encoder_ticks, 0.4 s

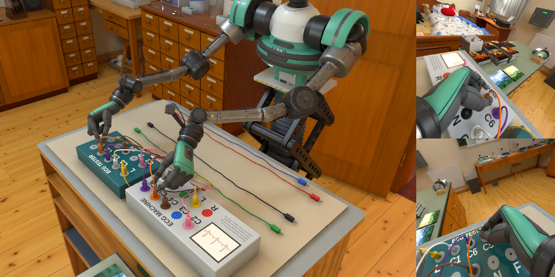R joints 49 18 -19 60 26 -42 62, 754 -223 931, 46 58 -67, 78 -62 0, 0, tips 15 39 125, 17 51 125, 6 43 74, -10 40 66, -21 39 60. L joints 62 2 -48 48 -11 -61 128, 764 88 938, 68 -30 -67, -40 -92 1, 9, tips 15 -29 124, 15 -64 126, 7 -44 74, -10 -40 66, -22 -39 60. Torso joints 285. Camera 1235 738 1613, -60 -58 -55, -70 71 2
2602,2251,1837,2727,2341,1573,2748,0,15,39,125,17,51,125,6,43,74,-10,40,66,-21,39,60,2753,2076,1502,2598,1927,1349,3503,9,15,-29,124,15,-64,126,7,-44,74,-10,-40,66,-22,-39,60,285

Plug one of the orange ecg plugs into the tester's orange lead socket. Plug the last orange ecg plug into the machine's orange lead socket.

2600,2242,1835,2694,2344,1604,2736,0,16,48,122,19,40,122,6,43,70,-10,40,63,-21,39,57,2757,2071,1502,2584,1927,1355,3504,9,15,-29,124,15,-65,126,7,-44,74,-10,-40,66,-22,-39,60,285
